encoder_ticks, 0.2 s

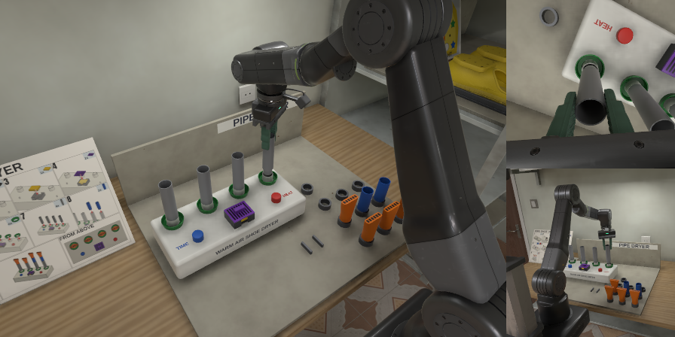R joints -2 43 67 0 70 -28, 641 -41 222, 0 0 -100, -50 87 0, 31. Torso joints 506. Base. Camera 44 415 743, 64 -43 -63, -56 -83 0
2022,2535,2810,2051,2845,1731,31,506,0,0,2048

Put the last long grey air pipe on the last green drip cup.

2022,2538,2815,2051,2836,1731,25,506,0,0,2048
